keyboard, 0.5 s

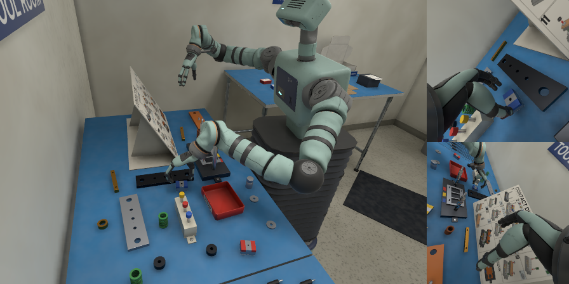R -79 378 1087, 0 100 0, -47 0 -88, 81, tips 13 -10 103, 18 89 104, 3 90 105. L -66 569 664, 0 100 0, 97 0 23, 50, tips 12 -9 105, 20 -71 105, 5 -71 105. Base. Camera 619, 4 53 85, 100 -7 0

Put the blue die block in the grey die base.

L> d1 f25 w3 e4
